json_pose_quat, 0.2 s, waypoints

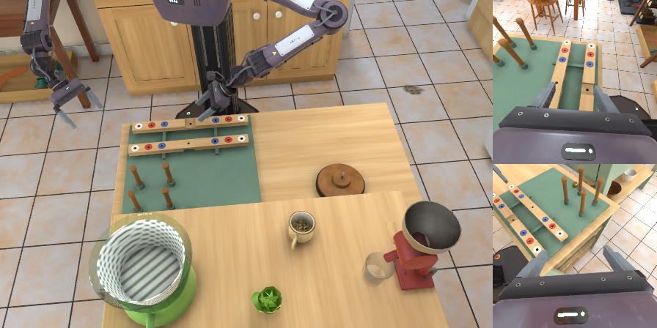R 528 -273 190, 31 64 -71, 92 -38 6, 110. L 385 96 144, 33 -69 -64, -92 -38 -5, 74. Camera 1347 530 1268, -55 -16 -82, -23 97 -3
{"right": {"position": [0.528, -0.273, 0.190], "rotation": [0.188, -0.761, -0.524, -0.334], "gripper": 0.110}, "left": {"position": [0.385, 0.096, 0.144], "rotation": [0.215, 0.747, -0.513, 0.365], "gripper": 0.074}}

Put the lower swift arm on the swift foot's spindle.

{"left": {"position": [0.363, 0.104, 0.110], "rotation": [0.231, 0.739, -0.527, 0.349], "gripper": 0.066}}
